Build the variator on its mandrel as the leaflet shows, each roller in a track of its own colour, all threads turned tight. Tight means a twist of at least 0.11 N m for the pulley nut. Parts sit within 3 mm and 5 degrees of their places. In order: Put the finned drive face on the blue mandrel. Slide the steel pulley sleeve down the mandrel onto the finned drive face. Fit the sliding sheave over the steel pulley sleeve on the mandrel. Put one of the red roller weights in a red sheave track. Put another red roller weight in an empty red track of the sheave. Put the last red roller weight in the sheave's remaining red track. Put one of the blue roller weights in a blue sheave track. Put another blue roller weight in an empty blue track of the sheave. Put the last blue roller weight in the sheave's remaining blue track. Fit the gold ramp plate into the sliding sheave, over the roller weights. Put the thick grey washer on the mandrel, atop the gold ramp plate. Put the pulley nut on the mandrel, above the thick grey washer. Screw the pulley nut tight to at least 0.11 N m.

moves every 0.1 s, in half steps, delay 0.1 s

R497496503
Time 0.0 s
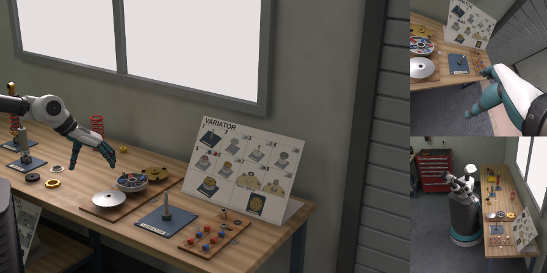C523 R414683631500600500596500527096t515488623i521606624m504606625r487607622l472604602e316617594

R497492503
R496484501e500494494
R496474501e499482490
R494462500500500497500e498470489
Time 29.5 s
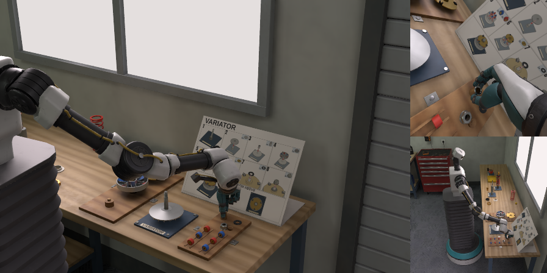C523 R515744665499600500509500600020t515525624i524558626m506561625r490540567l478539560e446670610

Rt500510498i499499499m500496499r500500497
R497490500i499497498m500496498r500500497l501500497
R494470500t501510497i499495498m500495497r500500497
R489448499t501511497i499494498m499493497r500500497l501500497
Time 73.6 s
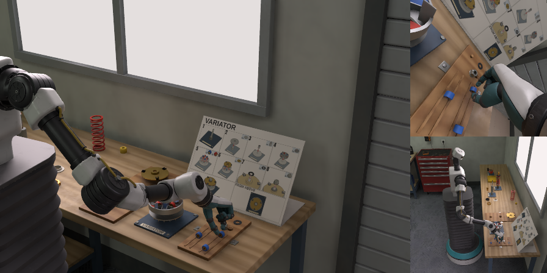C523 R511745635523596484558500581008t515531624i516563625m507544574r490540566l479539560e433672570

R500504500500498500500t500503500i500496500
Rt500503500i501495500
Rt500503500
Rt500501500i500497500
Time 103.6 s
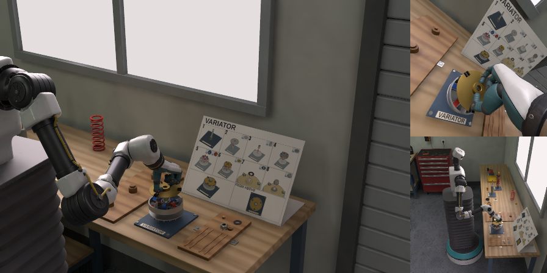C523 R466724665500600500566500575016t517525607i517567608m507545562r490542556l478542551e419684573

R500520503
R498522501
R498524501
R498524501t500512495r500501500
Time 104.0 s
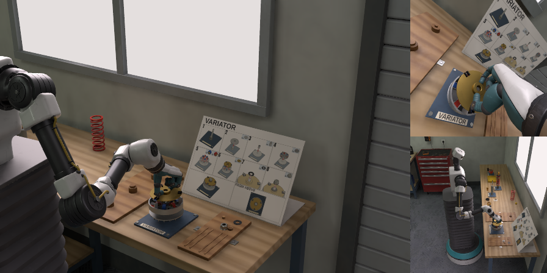C523 R467728665500600500566500575016t517525607i517567608m507545562r490542556l478542551e416686574

R498524501
R498520501
R498514501
R500504503
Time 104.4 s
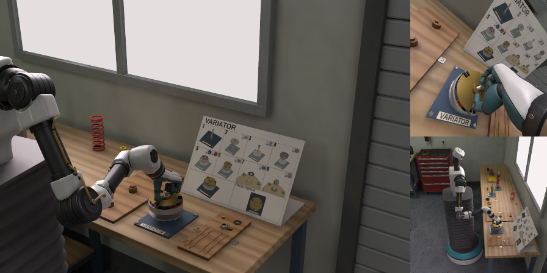C523 R467733665500600500566500575016t516525607i517566608m507545562r490543556l478542551e413687576

hold
hold
hold
hold
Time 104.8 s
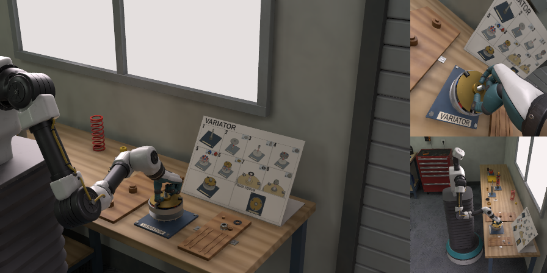C523 R467733665500600500566500575016t516525607i517566608m507545562r490543556l478542551e413687576

R498502501t500506497i501493497
Rt500501500i500499500
Rt500498500i500502500
Rt500495500i500504500
Rt499490500i499510499m500499503r500499502l500499501
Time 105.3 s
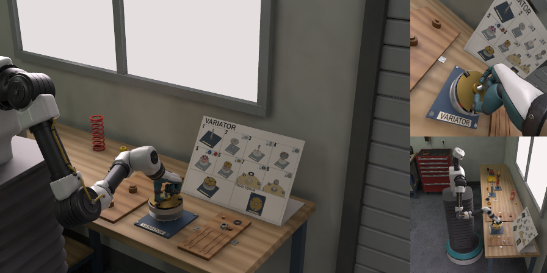C523 R467733665500600500566500575018t515524607i517568608m507545562r490543556l478542551e413687576

Rt499491500m500499507r500500504l501497503
Rt499491500m500499509r500499504l500499504
R499498498t501494500i500501500r500498506l501498504
R497480497t501496499m500500506r500498505l501499506
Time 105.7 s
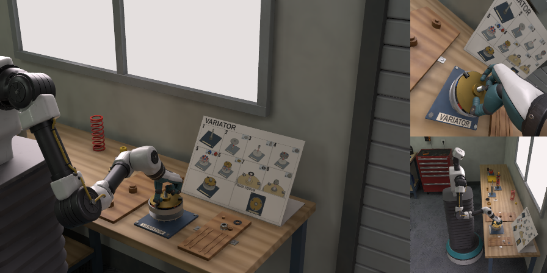C523 R467733665500600500566500575031t515515607i516577607m506543569r490542560l478540554e414687576

R502460499m500500505r500499504
R527448498500506500500t501502499l500500503
R556452494500514500500t501503499r500500502
R590478490500526500500l500500501
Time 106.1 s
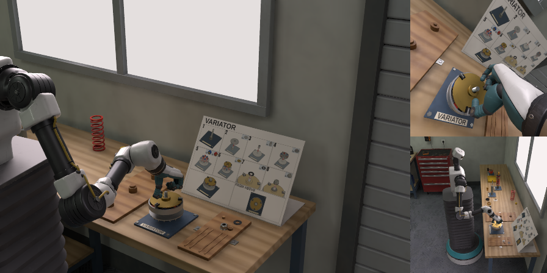C523 R470726664500600500568500574031t516514607i516577608m506543575r490541565l479539559e422682573

R610506486500538500500t500502499
R619530484500548500500
R617542485499552498500
R613550486499554498500
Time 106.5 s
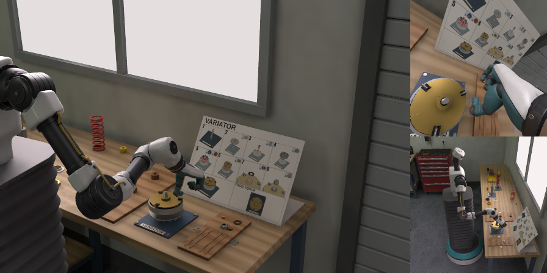C523 R492728661499600500585501553028t516517607i516577608m506543575r490540566l479539560e429681581

R609554487500554497500
R604556486500548497500
R597556487499542498500
R583550488499532498500
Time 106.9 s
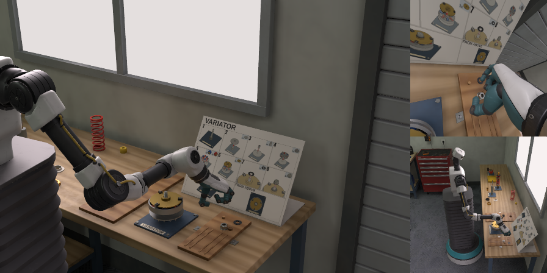C523 R513739658499600500598501522028t516517606i516577608m506543575r490540566l479539560e431683600

R570544492499522498500
R546530495500512497500
R521514497
hold
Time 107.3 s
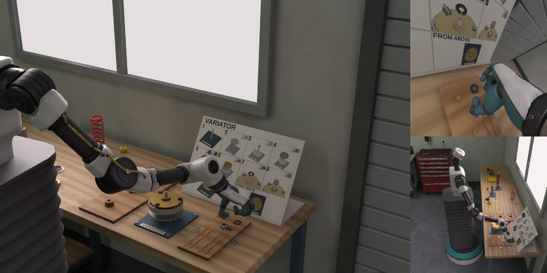C523 R526747657499600500600501508028t516517606i516577608m506543575r490540566l479539560e435681612

hold
hold
hold
hold
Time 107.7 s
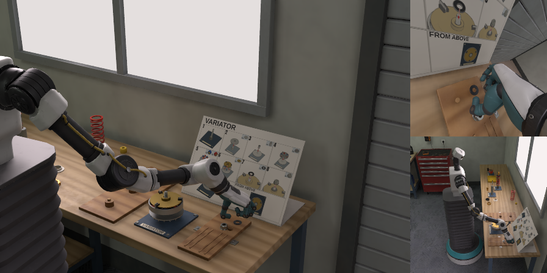C523 R526748657500600500600500508028t516517606i516577608m506543575r490540566l479539560e435681612

hold
hold
R497496497
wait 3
R499508498
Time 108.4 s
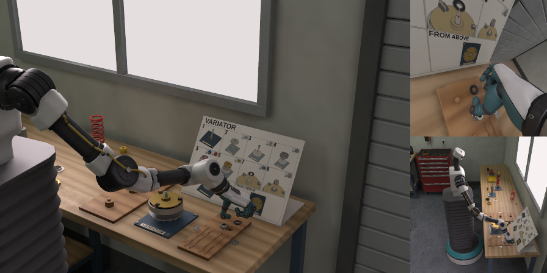C523 R526748656500600500600500508028t516517606i516577608m506543575r490540566l479539560e435681612

R499518498
R498524501
R498522501
hold
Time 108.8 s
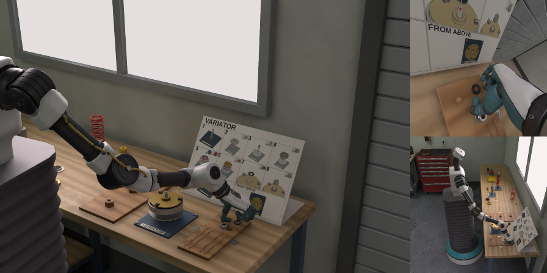C523 R527752656500600500600500508028t516517606i516577608m506543575r490540566l479539560e435680616

R497502500
hold
hold
Rt501505500i500495500
hold
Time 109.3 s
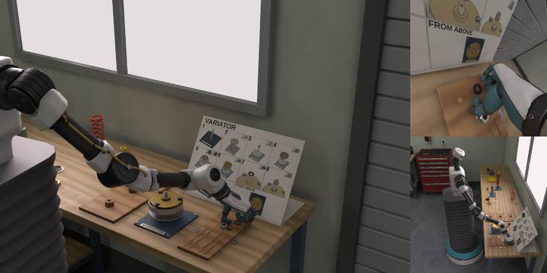C523 R527753656500600500600500508027t516518606i516576607m506543575r490540566l479539560e435680617

hold
Ri500496501
Rt500502500i500496501
Ri500496501
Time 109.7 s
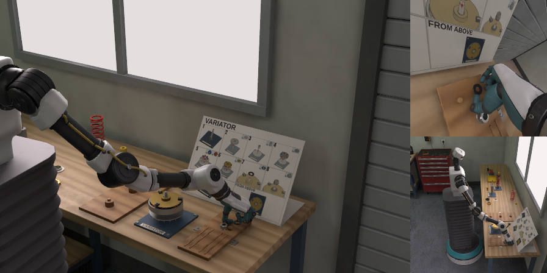C523 R527753656500600500600500508020t517522606i517570607m506543575r490540566l479539560e435680617

Rt499496500i500495500
Ri501495500
Rt500496500i501495500
Ri500496500
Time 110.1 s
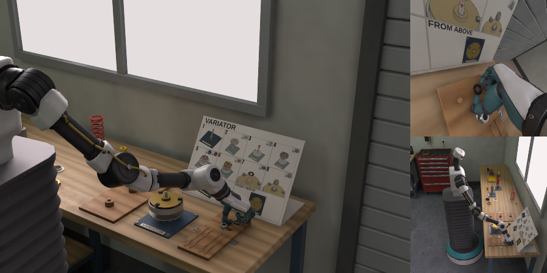C523 R527753656500600500600500508019t516520606i518564607m506543575r490540566l479539560e435680617

Ri500496501
Ri500496501
Ri500496501
Ri501495500
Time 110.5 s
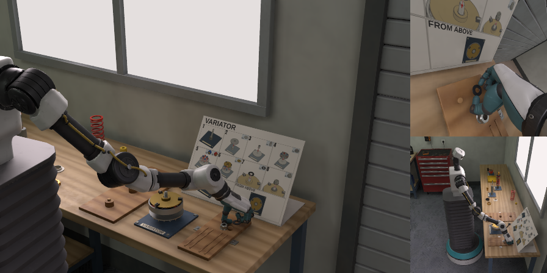C523 R527753656500600500600500508018t516519606i518560608m506543575r490540566l479539560e435680617

Ri501495500
Ri501495500
Ri499500500
Rt500504500i500498499m500500498r500500499l500500499
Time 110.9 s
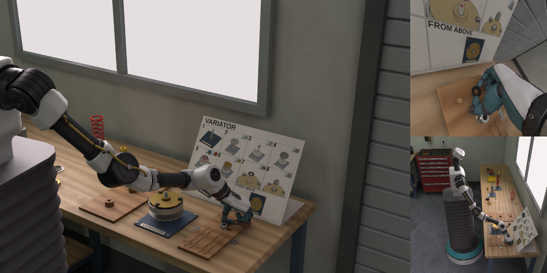C523 R527753656501600500600499508017t517518607i519557608m506543575r490540566l479539560e435680617

Rt500505499i500498498m500500497r500500497l501500497
hold
Rt500503499i501496498m500500497r500500497
Rm500500497r500500497l501500497
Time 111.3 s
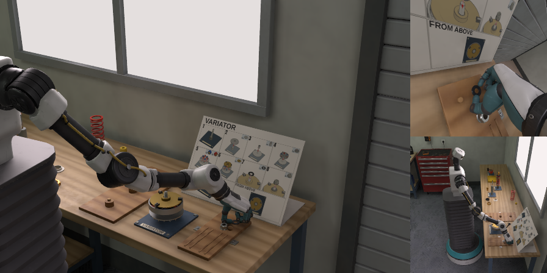C523 R527753656500600500600500509016t517521607i518559608m507544572r490540563l479539557e435680617

Rt499502499m500500497
Rm500500497r500500497
R496488498m500500497r500500497l500501498
R492466499
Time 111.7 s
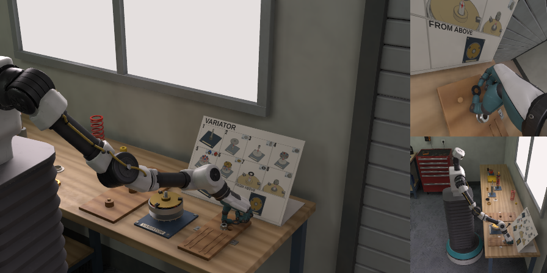C523 R527752656500600500600500508016t517521607i519559608m507544568r490540560l480539554e435680616

R477444501500498500500m500500497r500501498
R456432504500490500500
R437432507500484500500m500501498l500501499
R419432510500474500500
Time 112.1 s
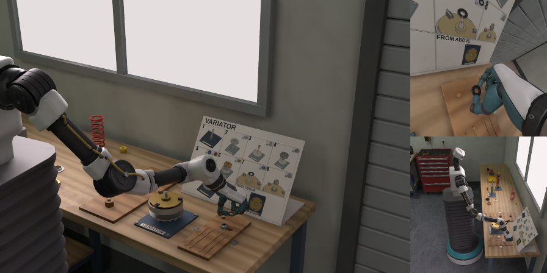C523 R520741657500600500599500514016t517521607i519559608m507544565r491541558l479540553e432683603

R403434513498466501500r499501499
R388438515498456501500
R383442518498452501500
R380450518501452502500
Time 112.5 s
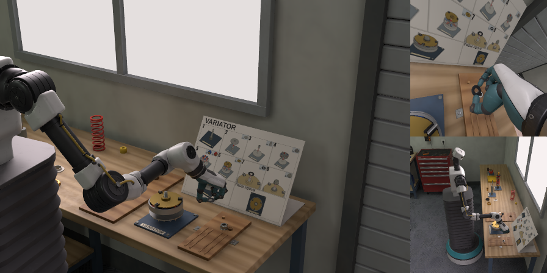C523 R500729660501600499592499539016t517521607i519559608m507545564r490542558l479541552e429682585

R380456518500452503500
R378466519500456503500
R378476519500460503500
R398494517501472502500
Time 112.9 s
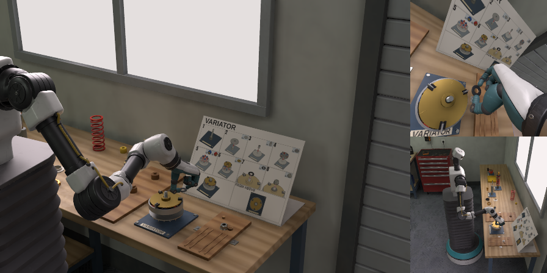C523 R477723663501600500577500564016t517521607i519559608m507545564r490542557l479541552e424681574

R427512514500482500500
R458516510
R480510504498496501500
R494502502
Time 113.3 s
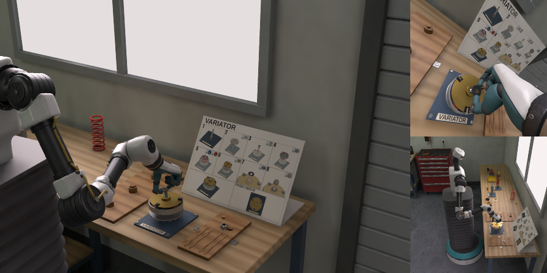C523 R466725665501600500572500570016t517521607i519559608m507545564r490542557l479541552e416686575

hold
hold
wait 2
R497498503
R498498504
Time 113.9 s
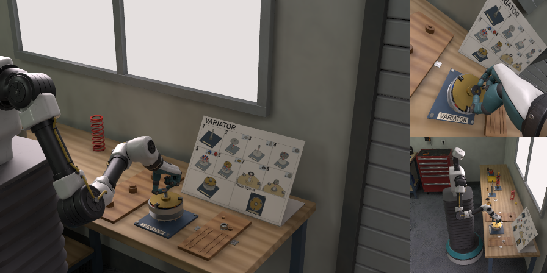C523 R466725664500600500571500570016t517521607i519559608m507545564r490542557l479541552e416686575

hold
hold
hold
R501500504
R505502506
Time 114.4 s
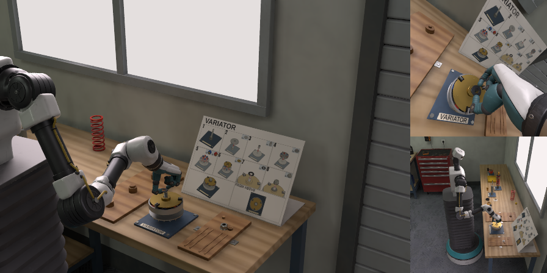C523 R466725665500600500571500570016t517521607i519559608m507545564r490542557l479541552e416686575

R507504508
R507506508
R504514505
R500520503
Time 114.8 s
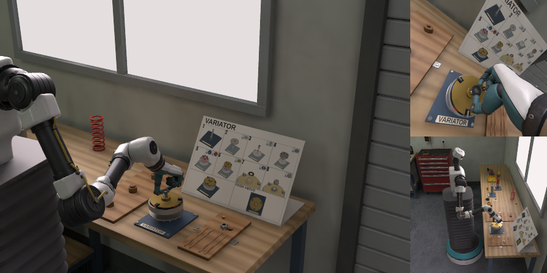C523 R468727666500600500571500570016t517521607i519559608m507545564r490542557l479541552e415687577

R498524501
R498522501
R498512501
hold
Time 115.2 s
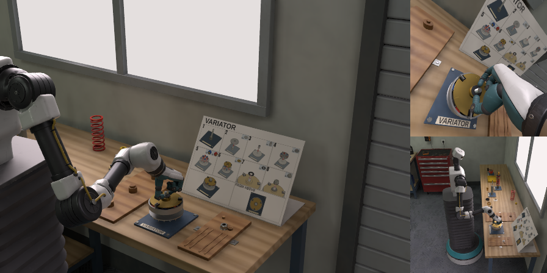C523 R468731666500600500571500570016t516521607i519559608m507545564r490542557l479541552e413689578

hold
R498500501t500501499i500498499
Rt500499500i500499500
R498500501500498500500t500498500i500502500
Rt499496501i500504500
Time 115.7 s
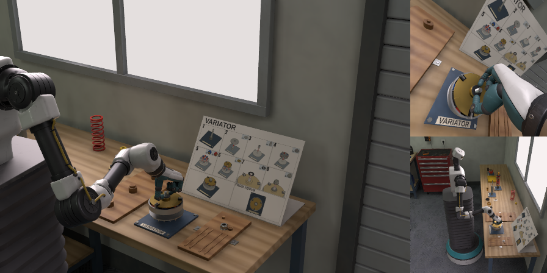C523 R468732666500600500571500570017t516520607i518559608m507545564r490542557l479541552e413689578

Rt498491505i498516499m500499502r500500502l500500502
Rt497490506m500499505r500498503l500498503
Rt499491505m500500506r500499506l500498505
R498492501t500501497m500500506
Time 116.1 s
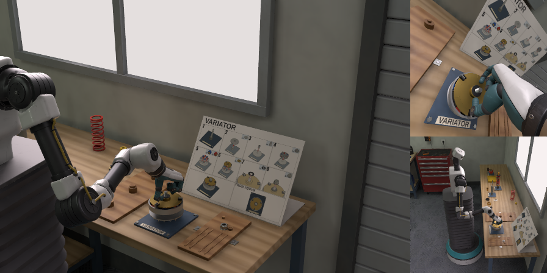C523 R468732666500600500571500571032t514512611i517573607m507543568r490541560l478540554e413688578

R498468501500502500500t502507494m500500505r500500504l501500504
R500442503t502509495l501500502
R506434500r500500502
R511444498i500499500m500500501l500500501
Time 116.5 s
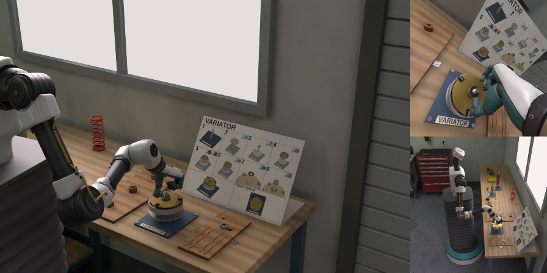C523 R468725666500600500571500570027t516518607i516575607m507544573r490540565l479539559e418685576

R509468498r500500501
R503484500
hold
hold
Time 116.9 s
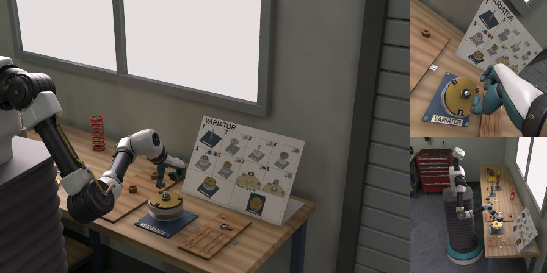C523 R470719665500600500571500570024t516520606i516574607m507543574r490540566l479539560e423682574

hold
Rt500499501i499501502
Rt501495508i498508510
Rt502486516i498519517
Rt498475516i499525514
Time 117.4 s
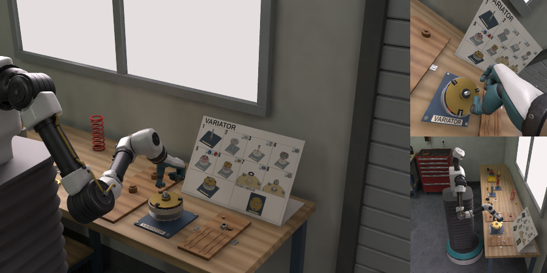C523 R470719665500600500571500570030t517517611i515579614m507543574r490540566l479539560e423682574

Rt498474508i501519506
Rt499482501
Rt500492499i501505499
hold
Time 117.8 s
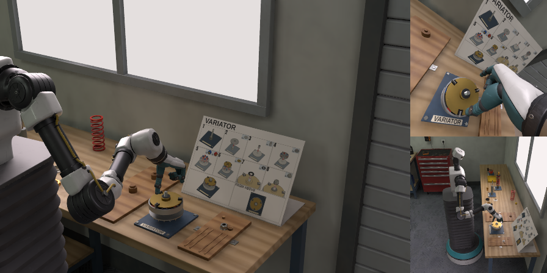C523 R470719665500600500571500570069t516489623i515602624m507543574r490540566l479539560e423682574

Rt499499500
hold
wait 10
R525508492t500508502i500490502
R554520482500498500500t500514502i500483502
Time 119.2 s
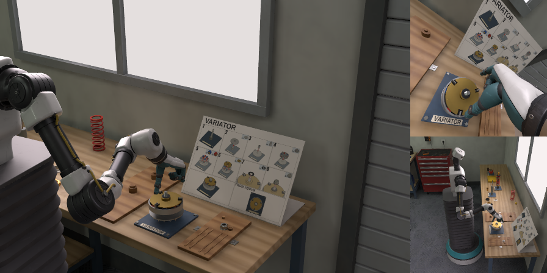C523 R470719665500600500571500570072t515488623i515605624m507543574r490540566l479539560e424681573

R583534470500492500500t500514501i500484501
R599540464500488500500t500510500i500489500
R609544460502486499500i500489500
R609546460502486499500i500488500
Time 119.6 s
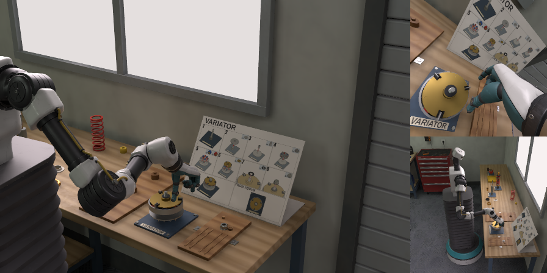C523 R487727659500600499567501574047t515504627i515587626m507543574r490540566l479539560e435670569

R607548462502486499500t500501498i500489500
R600550463500486500500t500508500i500495500
R583548470499490498500t500511500i500497500
R558542478499494498500t500511500
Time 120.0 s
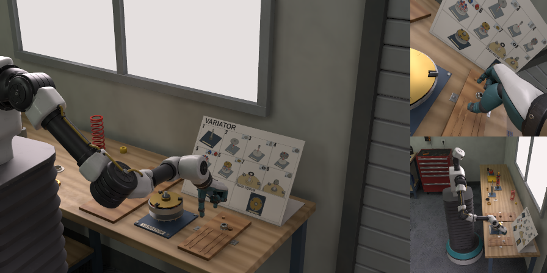C523 R508737651499600500560500580037t515508625i515575626m507543574r490540566l479539560e440669577

R532526488t500509500
R513510494t500505499i500492498m500500499l500500499
Rt500503500i499500500m499500500l501500500
Ri500502500
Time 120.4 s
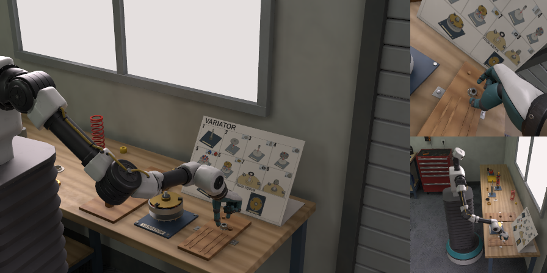C523 R515742649500600500558500581024t515518624i515570625m507543574r490540566l478539559e440671581

Rm500500501
hold
hold
R498506501502512499500t500506500i500496500
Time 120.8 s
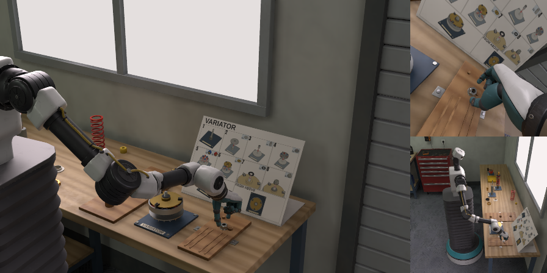C523 R514742649500600500558500581025t515519625i515574625m506543574r490540566l479539559e440671581

R498516501502524499500
R498524501500526500500t500506500i500495500
R498520501500516500500t500505500i500496500
R498514501t499505500i499496500
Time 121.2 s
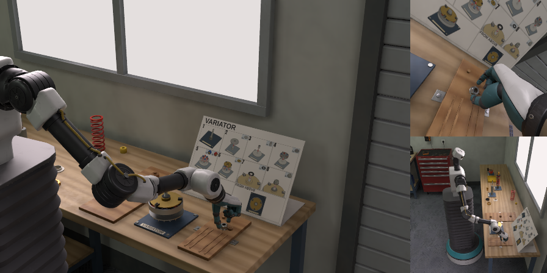C523 R515747649500600500569500572016t516526625i516570625m506543574r490540566l479539559e437675584

R498504501t499505500i499496500
Rt500505500i500495500
Rt500505500i500495500
Rt500505500i501495500
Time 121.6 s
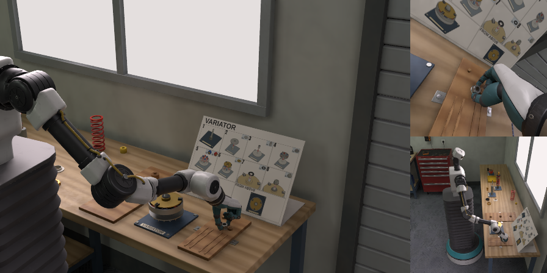C523 R515748649500600500570500572009t515530625i515565626m506543574r490540566l479539559e436676585

Rt500505499i500495499
Rt501513496i502488496m500500497r500500498l500501498
Rt502520492i503480492r500500497l500500497
Rt502522491i504479492m500500497
R497492500t502523492i504479493m500500497r500500497l501500497
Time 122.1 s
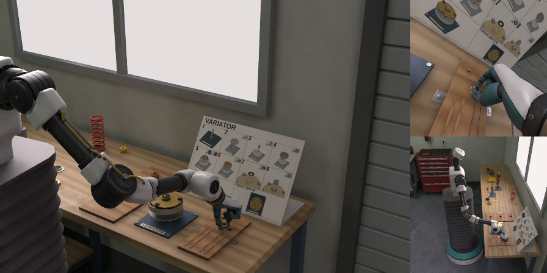C523 R515748649500600500569500572007t515532624i515563625m507544572r490540564l479539557e436676585

R493472501m500500497r500500497
R486448505500496500500t502522492m500500497l501501498
R470430511500478500500i502478492m500500497r500500497l500500498
R451428517500456500500
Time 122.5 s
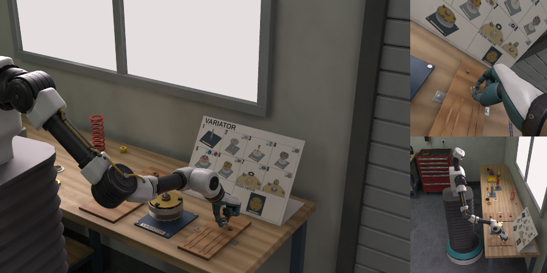C523 R513742649500600500568500573006t514533624i517564626m507544568r490540561l479540555e439671578

R442436519500444500500t504521492m500500497r500501497l500500498
R442448519500440500500
R445456519500438500500m500500497r500501498l500501498
R448462519500438500500
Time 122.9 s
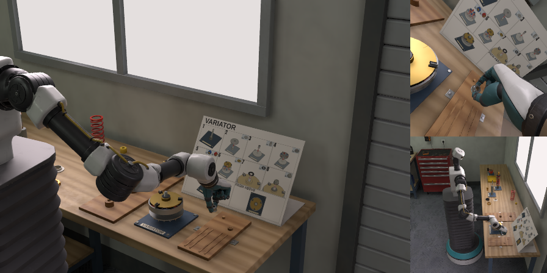C523 R503730652501600500537500593006t515533624i515564626m507544565r490541558l479540552e445658571

R451466519500440503500
R452468518500440503500m500501499r499501499l500501499
R452468518501440502500
R452470518500440500500
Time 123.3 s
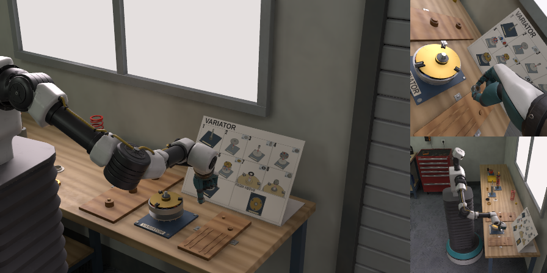C523 R493724656500600500497500600006t516533624i515564626m507544563r490542556l478541551e449653572

R449474518500440500500
R446476518501440502500
R445476519501440502500
R441476520498440501500
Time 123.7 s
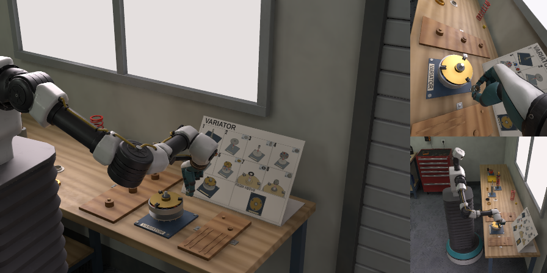C523 R484720659500600501457500590007t516533624i515564626m507545563r490542556l478541551e449656577

R435480523498440501500
R430486524498444501500
R438500523500454500500
R449512518500468500500
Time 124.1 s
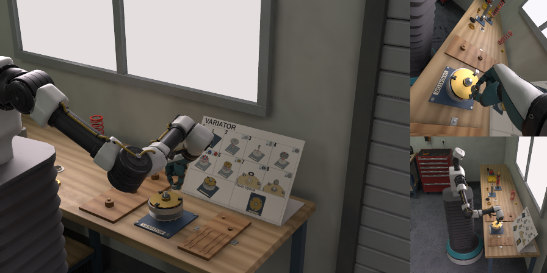C523 R471717663500600500426500567007t516533624i515564626m507545563r490542556l478541551e446666585

R467514511500482500500
R484506503498492501500
R496500501
hold
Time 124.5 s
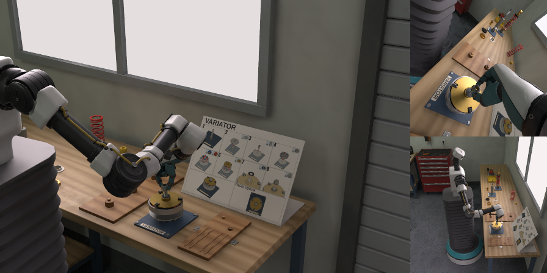C523 R466720665500600500418500558007t516533624i515564626m507545563r490542556l478541551e444670589

hold
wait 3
R497496497
Rt502520493r500501499
hold
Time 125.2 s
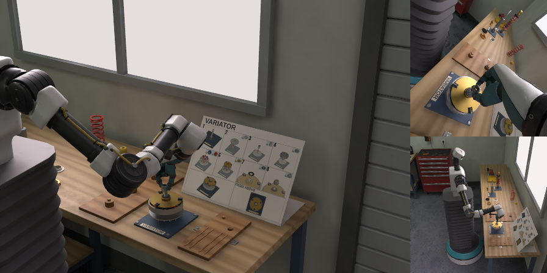C523 R466720665499600500418499558007t516533624i515564626m507545563r490542556l478541551e444670588

hold
R500500500
R502506496
R502512496
R499518498
